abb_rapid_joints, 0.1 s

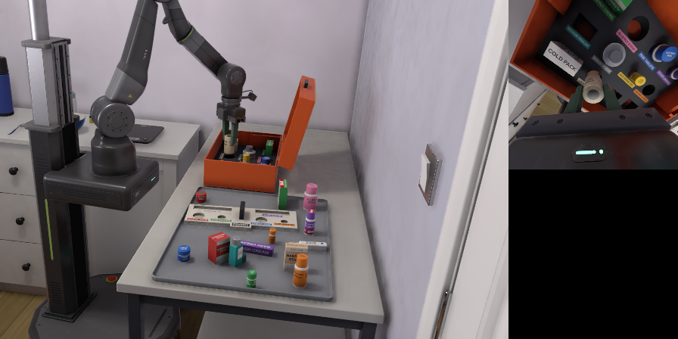R joints -41 28 104 0 48 -10, 399 209 940, 0 0 -100, 78 -63 1, 36. Torso joints 457. Camera 800 -1412 1511, -17 91 -38, 98 21 6
MoveAbsJ [-41.2,27.9,104.0,-0.4,48.0,-9.6], vmax, fine, tool0;
g_MoveTo 36.5;
Set_torso [456.9];

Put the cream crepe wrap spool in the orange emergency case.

MoveAbsJ [-40.8,28.2,104.3,0.0,47.0,-9.8], vmax, fine, tool0;
g_MoveTo 32.6;
